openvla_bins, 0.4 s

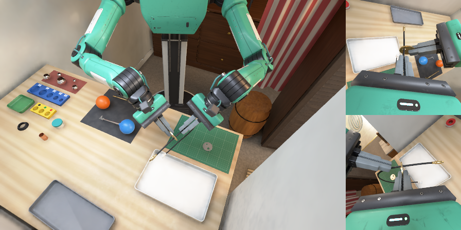R -14 56 630, 57 73 39, -73 66 -17, 3. L 38 47 620, -65 61 45, -62 -77 15, 3. Base. Camera 842, 0 -58 -81

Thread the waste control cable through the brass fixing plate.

144 181 122 123 95 111 0 143 176 125 139 101 110 0 128 128 128
